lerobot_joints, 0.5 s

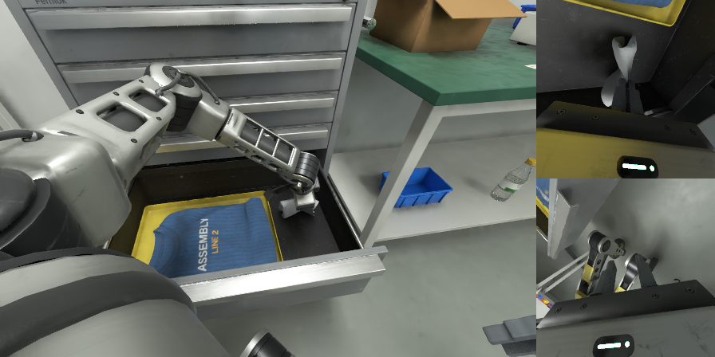R joints 89 48 -107 95 125 -69 7, 391 -147 224, -34 47 -81, 36 -73 -57, 35. L joints 86 42 -122 89 -127 54 26, 532 287 111, 40 21 -89, 59 69 43, 3. Torso joints 104. Base. Head 40 42. Camera 104 54 618, 57 48 -67, 64 -77 0
{"right_j1.pos": 88.9, "right_j2.pos": 48.4, "right_j3.pos": -107.0, "right_j4.pos": 95.2, "right_j5.pos": 125.1, "right_j6.pos": -69.4, "right_j7.pos": 6.6, "right_grip.pos": 32, "left_j1.pos": 85.5, "left_j2.pos": 42.1, "left_j3.pos": -121.9, "left_j4.pos": 89.5, "left_j5.pos": -127.0, "left_j6.pos": 53.8, "left_j7.pos": 26.5, "left_grip.pos": 3, "t1.pos": 104.2, "forward.pos": 0.0, "left.pos": 0.0, "turn_left.pos": 0.0, "pan.pos": 39.9, "tilt.pos": 42.0}

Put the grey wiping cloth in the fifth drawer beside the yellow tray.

{"right_j1.pos": 88.9, "right_j2.pos": 48.4, "right_j3.pos": -107.0, "right_j4.pos": 95.2, "right_j5.pos": 125.1, "right_j6.pos": -69.4, "right_j7.pos": 6.5, "right_grip.pos": 32, "left_j1.pos": 83.6, "left_j2.pos": 41.1, "left_j3.pos": -120.8, "left_j4.pos": 93.8, "left_j5.pos": -127.2, "left_j6.pos": 55.5, "left_j7.pos": 30.7, "left_grip.pos": 5, "t1.pos": 104.2, "forward.pos": 0.0, "left.pos": 0.1, "turn_left.pos": 0.0, "pan.pos": 39.9, "tilt.pos": 42.0}
